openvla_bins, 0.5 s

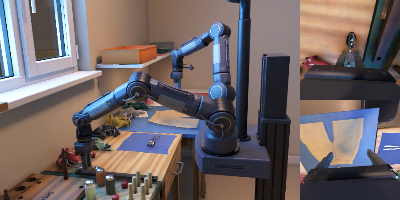R 178 -60 1862, 4 97 23, -24 23 -94, 110. L -281 296 1322, 4 97 23, -25 23 -94, 28. Base. Camera 1353, -4 -97 -23

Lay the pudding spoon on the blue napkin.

128 128 128 128 128 128 255 128 128 129 128 128 128 49 128 128 128
